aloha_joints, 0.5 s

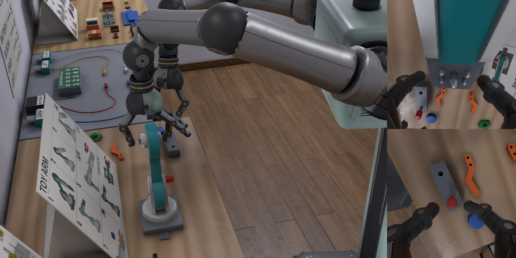R joints 90 45 -86 101 -78 7 156, 548 -159 100, 5 29 -96, 99 -15 1, 32, tips 0 -26 145, 23 103 129, 0 24 146, -23 102 129. L joints 116 4 -120 76 -71 32 -8, 591 35 146, -1 4 -100, 98 20 0, 70, tips 0 44 143, 23 -102 129, 0 -43 145, -23 -103 129. Torso joints 663. Base. Camera 442 1162 876, 2 -85 -53, -100 0 -4
[2.025, 0.069, -2.098, 1.327, -1.241, 0.550, -0.146, 0.55, 0.000, 0.044, 0.143, 0.023, -0.102, 0.129, 0.000, -0.043, 0.145, -0.023, -0.103, 0.129, 1.574, 0.783, -1.506, 1.768, -1.358, 0.129, 2.728, 0.26, 0.000, -0.026, 0.145, 0.023, 0.103, 0.129, 0.000, 0.024, 0.146, -0.023, 0.102, 0.129, 0.663, 0.000, 0.000, 0.000]

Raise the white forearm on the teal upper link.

[2.024, 0.070, -2.098, 1.327, -1.240, 0.549, -0.147, 0.49, 0.000, 0.040, 0.137, 0.023, -0.102, 0.129, 0.000, -0.038, 0.139, -0.023, -0.103, 0.129, 1.571, 0.782, -1.525, 1.768, -1.338, 0.123, 2.727, 0.26, 0.000, -0.026, 0.145, 0.023, 0.103, 0.129, 0.000, 0.024, 0.146, -0.023, 0.102, 0.130, 0.664, 0.000, 0.000, 0.000]
